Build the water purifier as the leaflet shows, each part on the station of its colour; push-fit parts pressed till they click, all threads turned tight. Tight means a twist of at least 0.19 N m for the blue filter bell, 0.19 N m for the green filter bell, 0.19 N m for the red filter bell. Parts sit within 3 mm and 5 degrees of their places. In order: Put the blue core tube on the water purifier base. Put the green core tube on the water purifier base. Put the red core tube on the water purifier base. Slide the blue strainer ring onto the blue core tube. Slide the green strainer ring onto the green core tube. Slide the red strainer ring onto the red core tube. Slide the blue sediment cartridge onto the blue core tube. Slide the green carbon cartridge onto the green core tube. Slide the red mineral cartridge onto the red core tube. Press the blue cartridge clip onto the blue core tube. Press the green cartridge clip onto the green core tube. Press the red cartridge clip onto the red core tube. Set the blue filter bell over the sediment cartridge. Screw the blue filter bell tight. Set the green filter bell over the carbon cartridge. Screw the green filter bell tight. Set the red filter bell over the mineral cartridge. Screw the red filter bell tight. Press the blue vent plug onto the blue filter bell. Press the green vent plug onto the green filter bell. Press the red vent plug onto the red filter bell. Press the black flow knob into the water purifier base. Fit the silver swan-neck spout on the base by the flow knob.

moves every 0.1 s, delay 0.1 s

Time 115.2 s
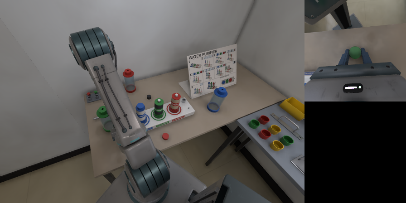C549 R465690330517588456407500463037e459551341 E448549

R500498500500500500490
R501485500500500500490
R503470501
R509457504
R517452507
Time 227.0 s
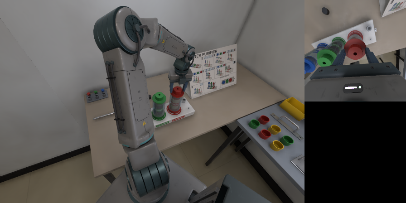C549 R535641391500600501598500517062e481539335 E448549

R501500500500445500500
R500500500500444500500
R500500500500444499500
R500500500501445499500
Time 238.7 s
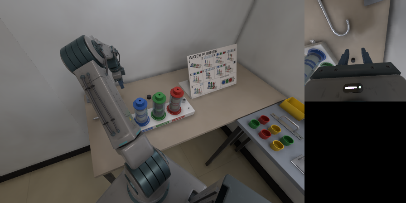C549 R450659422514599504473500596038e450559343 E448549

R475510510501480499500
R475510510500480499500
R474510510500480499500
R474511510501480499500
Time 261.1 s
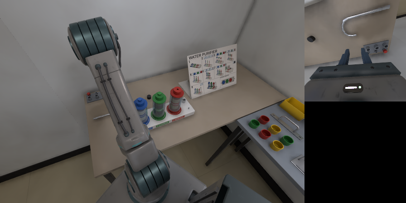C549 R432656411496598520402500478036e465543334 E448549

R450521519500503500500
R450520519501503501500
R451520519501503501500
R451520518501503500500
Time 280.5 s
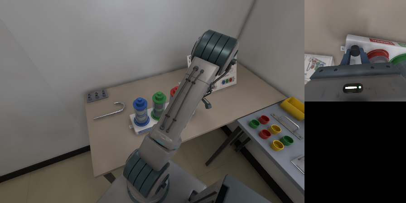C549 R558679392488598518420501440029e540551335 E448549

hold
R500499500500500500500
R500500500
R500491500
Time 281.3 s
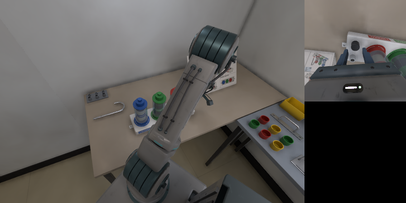C549 R558670393488598517420501440039e537546332 E448549

R500442500
R499442500500498501500
R497442501501495502500
R491446504502493502500
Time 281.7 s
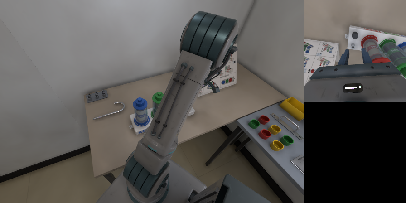C549 R558647392488598517421501439039e528536322 E448549

R483453507503492503500
R474465512503491503500
R465479515503490503500
R457493518503489503500
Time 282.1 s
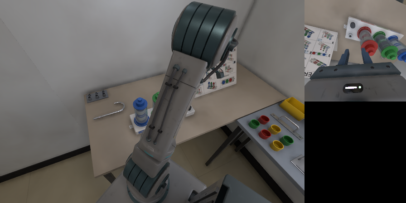C549 R550626396482596519429501429039e521531316 E448549

R451506520503489504500
R448516521503488505500
R448521520503487505500
R448523518504487505500
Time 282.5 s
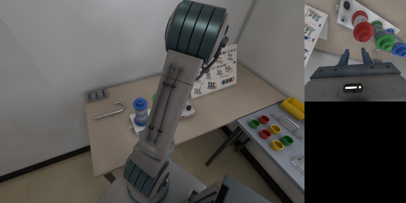C549 R530629404473594520442500419039e520532320 E448549

R447523515504486506500
R447524513503486506500
R447524511502486506500
R446524508502486506500
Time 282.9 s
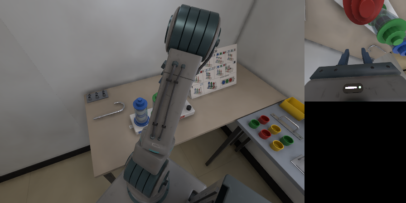C549 R511638410463591518457500410039e520536326 E448549

R446523505502486506500e505516521
R446524501502486506500e505517522
R446524498502486507500e502517522
R446524494502486507500e499518523
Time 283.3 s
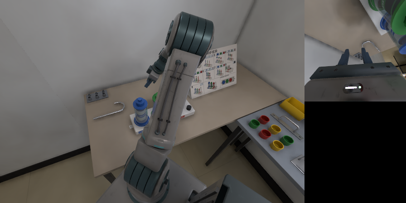C549 R489647412453588512475500403039e522542335 E448549

R446524490501486506500e499519523
R448523486500486506500e498519522
R449523483500487506500
R449523479500487506500
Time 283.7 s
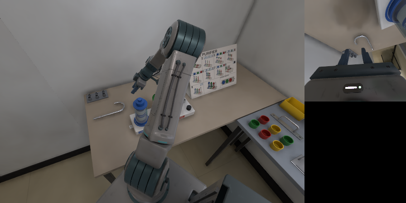C549 R464659408443582501498500400039e521552347 E448549

R450522476500487506500
R452522473499487506500
R453522473499488506500
R453522472499488506500
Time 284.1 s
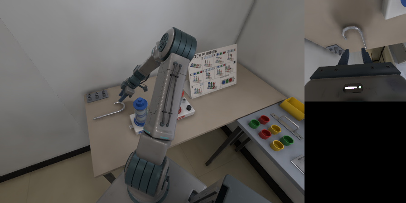C549 R447667399438578491514500401039e519558354 E448549

R453521473499489505500
R456520474499490504500
R462518477499491504500
R471517483499493503500
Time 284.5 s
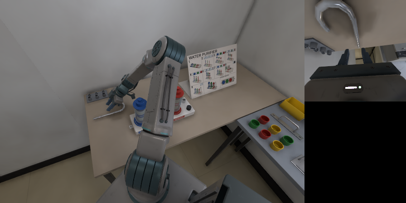C549 R427676388435573480529500404039e513568362 E448549

R482517490499496502500
R491514495500498501500
hold
R500501499
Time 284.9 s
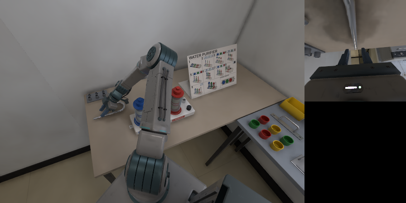C549 R419682383434571474536500407039e509576367 E448549

hold
hold
hold
hold
R500508500
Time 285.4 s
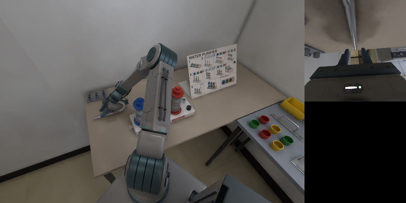C549 R419683383434571475536500407039e509577367 E448549

R500516500500501500500
R500519500
R500515500
R500508500
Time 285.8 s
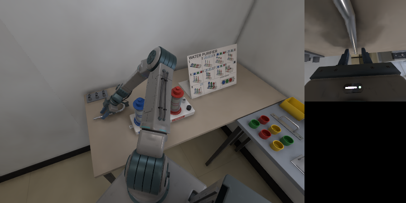C549 R419689383434571475536500407039e509582369 E448549

hold
R500503500500500499462
hold
hold
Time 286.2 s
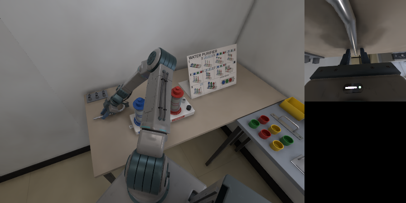C549 R418689383434571475536501407016e509582370 E448549

hold
R500493500
R501477501e499479491
R505462505500503499500e500464484
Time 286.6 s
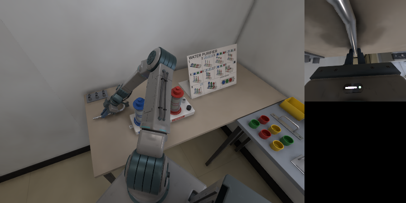C549 R419686383434571475535500406012e509579368 E448549

R512458509501508497500e502457478
R518463514502513494500e502457475
R521471518502516492500
R524479520501518491500
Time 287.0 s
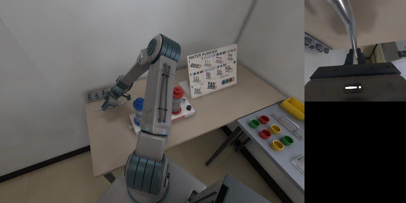C549 R424672388436575485523500403012e509565361 E448549

R526485521501518491500
R527489521501518491500
R527491521500518490500
R527493521499518490500
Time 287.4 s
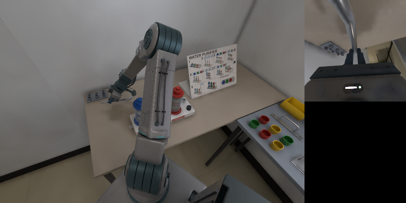C549 R435666396444583501497500400012e507553352 E448549

R527494521499518490500
R527496519499518490500
R527496518498518491500
R527496517497518491500
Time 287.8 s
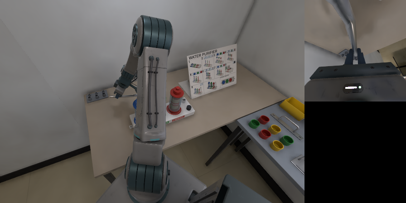C549 R446664404457589512472500404012e500546346 E448549

R528495516497518491500
R527495515497518491500
R527495513496518491500
R527496513495518492500
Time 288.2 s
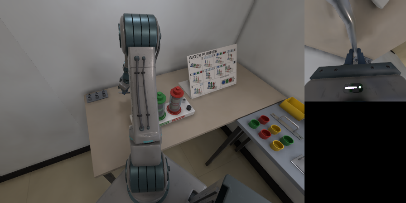C549 R458662411473595517446500416012e489543342 E448549

R528495512494518492500
R528496511494518493500
R527495510494518493500
R527495509493518493500
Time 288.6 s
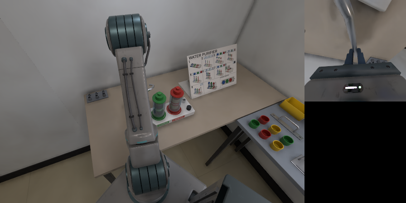C549 R468660415485598515428500430012e484543342 E448549

R527495508492519494500
R527495507492518494500
R527495506492518495500
R527495505492518496500
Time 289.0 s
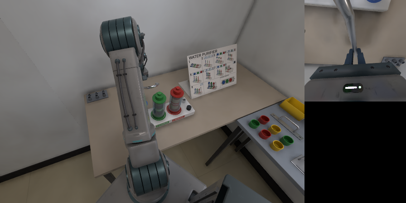C549 R479658418496600506413500451012e480546344 E448549

R527495505492518496500
R527495504491518496500
R526494503491518497500
R526494501491518498500
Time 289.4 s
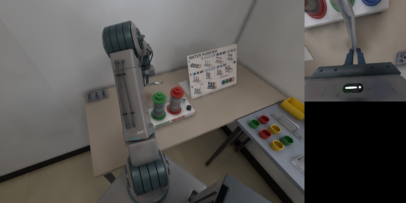C549 R490656420501600494403500475012e479550348 E448549

R527494500491518499500
R526495499491518499500
R526495499491518500500
R526494498491518500500
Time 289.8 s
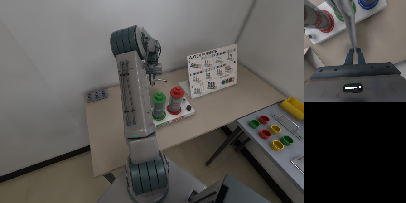C549 R502653420499598480400500504012e484557355 E448549

R526494497491518501500
R525494496491518502500
R526494495491518502500
R526494494491518503500
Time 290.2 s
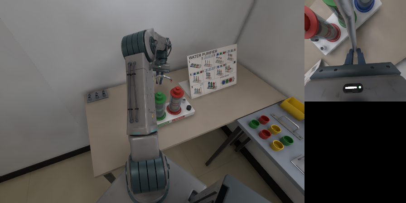C549 R512651419492595470403500526012e490561359 E448549

R525494492491518504500
R525494492492518504500
R525493492492518504500
R526493491492518505500
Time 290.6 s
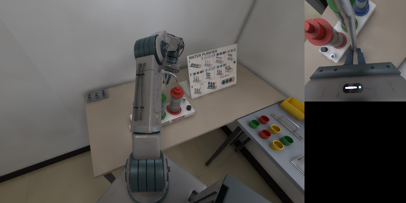C549 R522649416478590463413500550012e499565362 E448549

R526493491493518506500
R527493492493518506500
R527494492493518506500
R528496492494519506500
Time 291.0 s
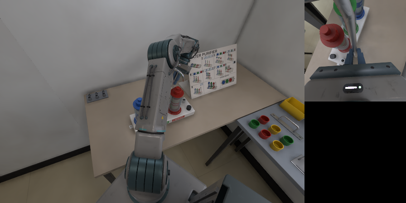C549 R533646412461584461429500570012e510569363 E448549

R529498492495519507500
R530503492495518508500
R529509493495518508500
R526518494496516507500
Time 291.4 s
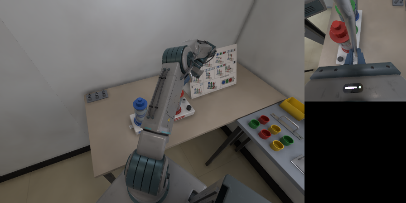C549 R545646409444576468450499586012e524575363 E448549

R521526495498512505500
R514529497499507503500
R507527499e507519505
R502518499
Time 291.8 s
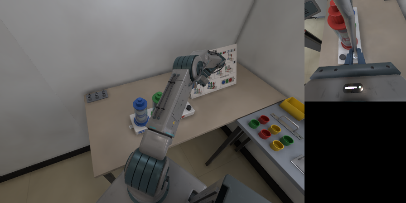C549 R553656407434571474463499593012e534583362 E448549

R500508499
hold
hold
hold
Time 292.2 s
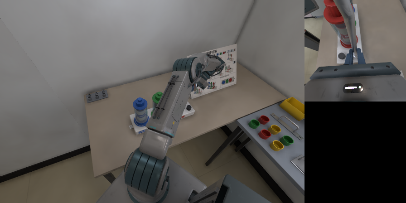C549 R553660407435571474463499593012e534586363 E448549

hold
hold
R500500500
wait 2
R499500498498498505500
R498500497497497509500
R499500498497498508500
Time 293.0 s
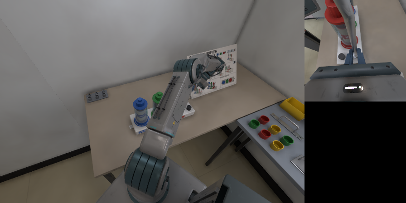C549 R553660407431567471461499592012e537590363 E448549

R500499499
hold
hold
R500500500
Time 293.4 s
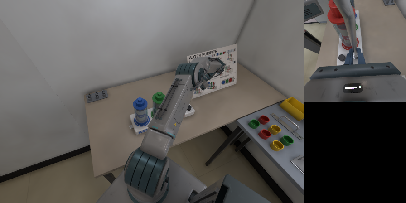C549 R553660406429564470461499592012e538592363 E448549

hold
hold
R500501500
R500503499
R500504499
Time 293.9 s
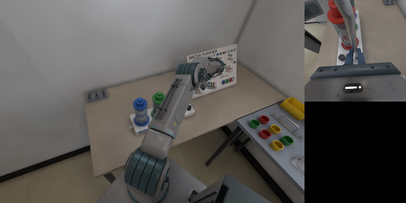C549 R553660406429564470461499592012e538592363 E448549

R500504500
R500505500
R500505500
R500506500
